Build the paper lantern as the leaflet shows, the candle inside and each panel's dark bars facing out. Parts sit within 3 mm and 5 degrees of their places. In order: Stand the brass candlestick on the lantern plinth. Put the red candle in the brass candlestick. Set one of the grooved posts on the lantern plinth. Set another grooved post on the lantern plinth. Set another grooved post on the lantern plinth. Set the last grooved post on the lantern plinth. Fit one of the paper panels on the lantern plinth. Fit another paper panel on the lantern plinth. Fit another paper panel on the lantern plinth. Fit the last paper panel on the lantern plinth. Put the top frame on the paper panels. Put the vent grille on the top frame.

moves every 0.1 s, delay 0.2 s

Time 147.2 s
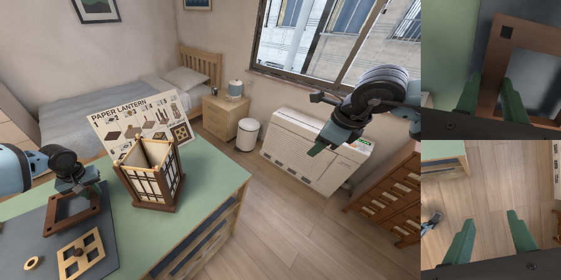C542 R579583333499597526569482570044e634533264 L386640326500600500415500448028e365550261

hold
hold
L501492502500499501500
L503483505500498501500
L507472511499495500500
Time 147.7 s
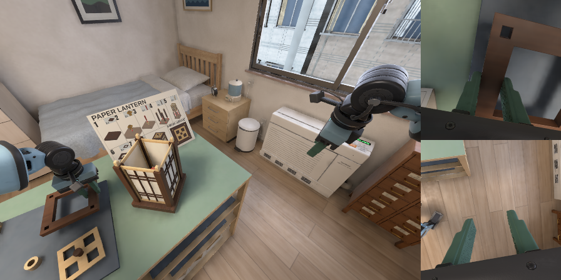C542 R579583333499597526569482570044e634533264 L386638326500600500415500448028e365549261

L511463517499492500500e506485509
L514457523500490500500e510482515
L516456525500489500500e512483517
L517456526499488500500e515484520
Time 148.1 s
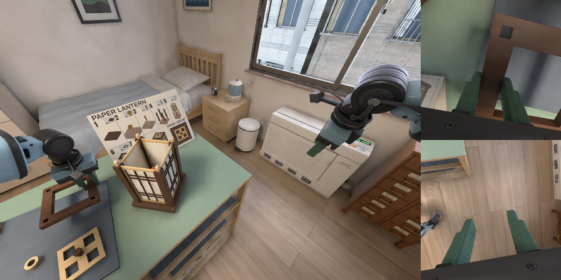C542 R579583333499597526569482570044e634532264 L390625332500600500420500440028e367544265

L517457527499488501500e517485520
L517456528500489500500e519484521
L518456527500489500500e521482520
L519457526500488500500e524482522
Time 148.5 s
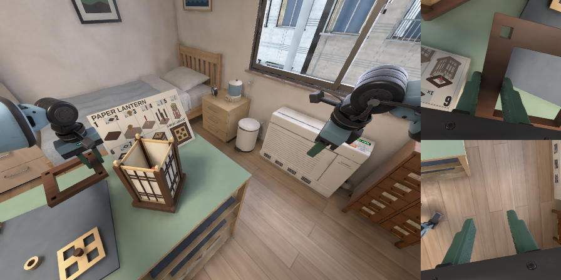C542 R579583333499597526569482570044e634533264 L397606344499600500432499427028e374537273

L521458525500488500500e526482521
L527462521500488500500e527483520
L533465517500488501500
L541473510499488501500
